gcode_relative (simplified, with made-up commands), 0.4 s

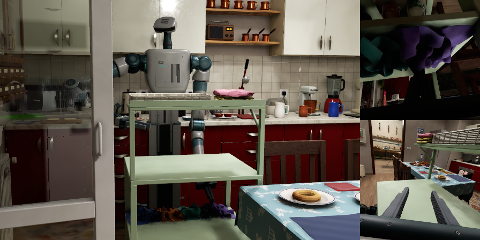R 533 -206 992, 49 86 -17, 87 -49 0, 60. L 545 186 537, 85 7 -52, -8 100 0, 3. Base. Camera 2793 -467 1301, -97 20 -12, 20 98 1

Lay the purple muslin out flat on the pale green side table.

T2 G91 G1 X-19.8 Y-1.2 Z25.1 A0.2 B-3.2 C-1.2 S2.1
